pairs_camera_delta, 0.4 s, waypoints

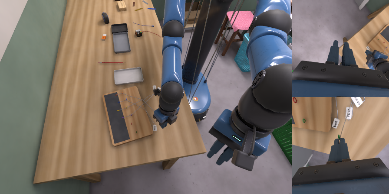R 76 121 694, -4 61 79, 80 -45 39, 3. L 179 146 391, -14 72 68, -73 -54 42, 14. Camera 739, 0 -53 -85

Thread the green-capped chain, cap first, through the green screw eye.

R: position x=-30 y=-11 z=-17 rotation rx=-1.0 ry=-27.4 rz=-37.4 grip=-2 | L: position x=+0 y=-1 z=+0
